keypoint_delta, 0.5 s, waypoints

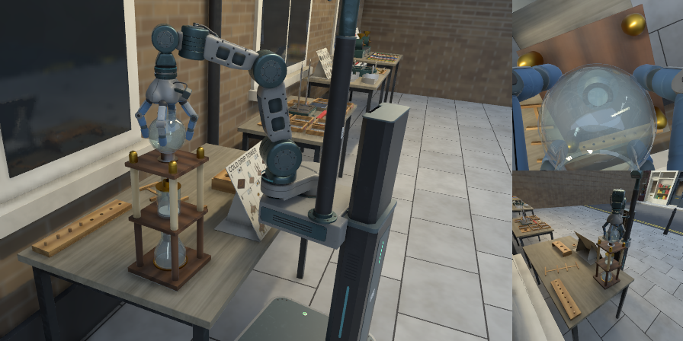R -231 379 1143, 0 100 0, -100 0 1, 100, tips 0 -59 157, 59 0 157, 0 60 158, -60 0 158. Base. Camera 835, 2 39 92, 100 -6 0

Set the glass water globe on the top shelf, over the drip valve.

R500500500521501499478500500t500489500i512500500m500512500r488500500 B500500500
